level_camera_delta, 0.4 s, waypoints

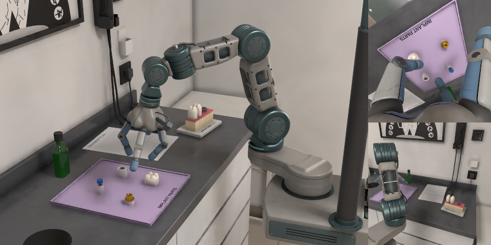R -138 702 1423, -20 98 2, -97 -20 10, 47, tips 0 -33 157, 124 0 138, 0 32 157, -124 0 138. Camera 837, 0 39 92, 100 1 0

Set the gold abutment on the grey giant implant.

R470548426499490478501t500500500i500500500m500501500r500500500
